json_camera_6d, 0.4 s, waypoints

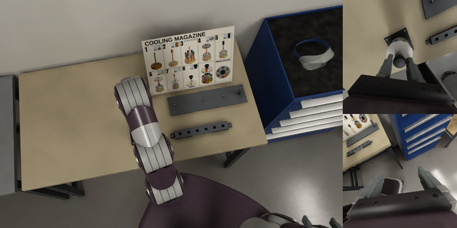R 531 387 1080, -3 -40 92, 99 10 7, 94. L -138 24 1279, 0 34 94, 91 39 -14, 38. Base. Camera 1396, 0 -33 -94
{"right": {"position": [0.531, 0.387, 1.080], "rotation": [0.122, -0.912, -0.392, 0.992, 0.102, 0.072], "gripper": 0.094}, "left": {"position": [-0.138, 0.024, 1.279], "rotation": [0.413, -0.857, 0.308, 0.911, 0.389, -0.137], "gripper": 0.038}, "base": [0.000, 0.000, 0.000]}

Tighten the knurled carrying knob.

{"right": {"position": [0.531, 0.387, 1.079], "rotation": [0.122, -0.912, -0.392, 0.992, 0.102, 0.072], "gripper": 0.094}, "left": {"position": [-0.139, 0.024, 1.279], "rotation": [-0.136, -0.935, 0.328, 0.991, -0.128, 0.046], "gripper": 0.029}, "base": [0.000, 0.000, 0.000]}
